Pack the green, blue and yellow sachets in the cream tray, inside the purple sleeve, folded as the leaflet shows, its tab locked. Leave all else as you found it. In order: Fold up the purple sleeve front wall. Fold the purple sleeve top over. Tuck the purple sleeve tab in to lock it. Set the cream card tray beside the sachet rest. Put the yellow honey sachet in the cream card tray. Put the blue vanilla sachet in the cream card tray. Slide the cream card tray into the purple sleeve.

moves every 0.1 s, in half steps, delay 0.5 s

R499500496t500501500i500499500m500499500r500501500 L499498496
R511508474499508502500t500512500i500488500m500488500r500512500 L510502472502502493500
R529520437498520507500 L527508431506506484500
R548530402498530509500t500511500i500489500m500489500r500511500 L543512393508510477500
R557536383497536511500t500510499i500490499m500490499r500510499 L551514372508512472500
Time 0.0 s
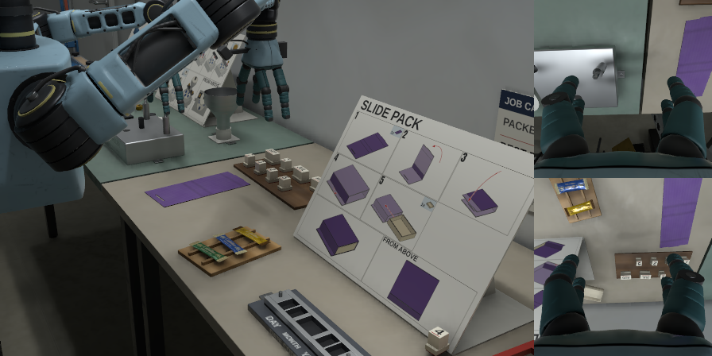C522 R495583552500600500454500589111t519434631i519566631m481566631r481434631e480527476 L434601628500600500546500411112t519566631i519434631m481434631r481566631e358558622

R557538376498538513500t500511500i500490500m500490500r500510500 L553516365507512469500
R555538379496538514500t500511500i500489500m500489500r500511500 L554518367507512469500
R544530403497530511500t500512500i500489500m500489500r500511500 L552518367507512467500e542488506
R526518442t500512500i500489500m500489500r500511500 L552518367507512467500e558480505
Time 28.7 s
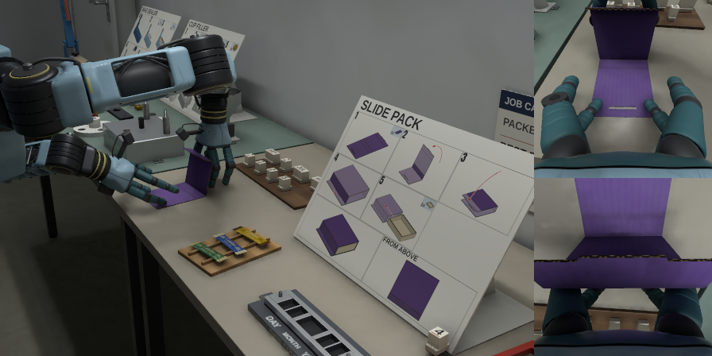C522 R465636586498600498443500582040t518472631i519528631m481529631r481471631e470555515 L436633566570553549557500418112t519566631i519434631m481462632r481539632e332621575

Ri500501500
Rt501500500
hold
Ri500501501
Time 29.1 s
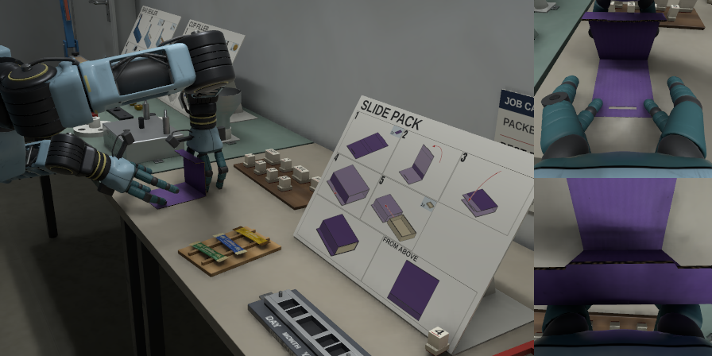C522 R461637584500600501443500582040t518472631i519528631m481529631r481471631e471553514 L436633566570552549557500418112t519566631i519434631m481462632r481539632e332621575

hold
Rt500499500
R498498499
R498496499
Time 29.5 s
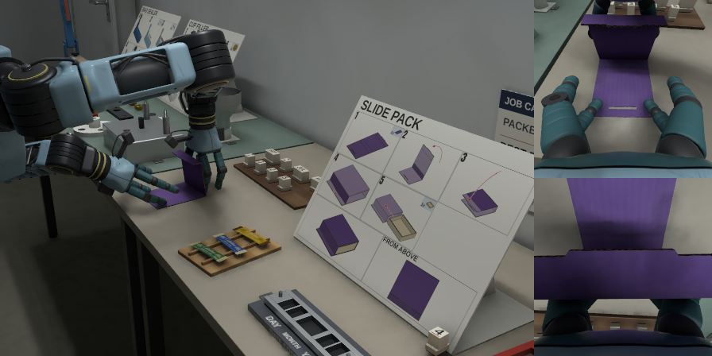C522 R461637584500600500443500582040t519472631i519528631m481529631r481471631e471553513 L436633566570553549557500418112t519566631i519434631m481462632r481539632e332621575

R497494497
R495490497
R494488495
R493486496
R490486495
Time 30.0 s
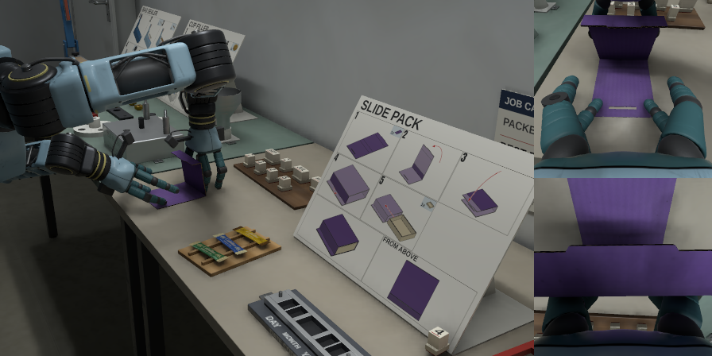C522 R461636584500600500443500582041t519472631i519529632m481529631r481471631e471553513 L436633566570553549557500418112t519566631i519434631m481462632r481539632e332621575

R488486493498500501500
R487488491497500503500i500499499
R486490489495500506500t500501500
R484494490i500499498
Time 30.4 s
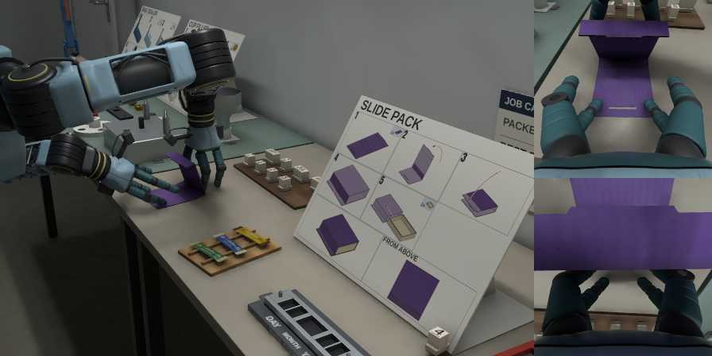C522 R461635583500600501443500582041t519471631i519529632m481529631r481471631e471552512 L436633566570553549557500418112t519566631i519434631m481462632r481539632e332621575

R487496491497500505500t501502500i500498498
R489500493
Ri500497499
Rt501502501i500498501
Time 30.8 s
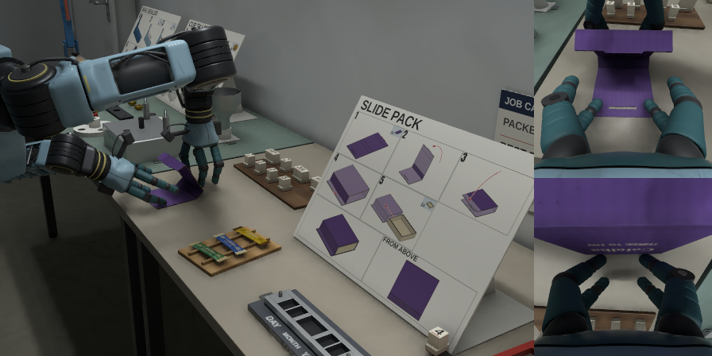C522 R459632582499600500444500583041t518471631i519529631m481529631r481471631e471551512 L436633566570553549557500418112t519566631i519434631m481462632r481539632e332621575

Ri500500501
Rt501501501i500501501
R498506501500500500500i500502501
Rt501500500
